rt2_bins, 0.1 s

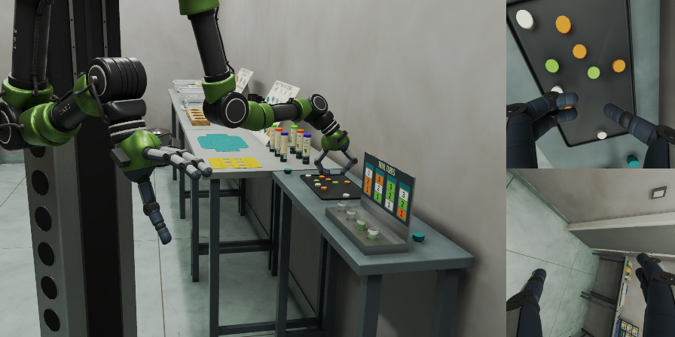R 428 -273 230, 83 -13 -54, 53 -8 84, 126, tips 0 -75 146, 12 74 147, -12 74 147. L 322 667 46, 7 2 -100, 93 37 7, 32, tips 0 25 129, 12 -24 131, -12 -24 131. Base. Camera 894 -847 484, -49 83 -26, 86 51 3

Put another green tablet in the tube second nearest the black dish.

0 128 128 128 128 128 128 0 128 128 128 128 128 128 128 128 128 126 132 124 128 128 128 190 128 128 128 128 128 128 128 128 128 128 128 128
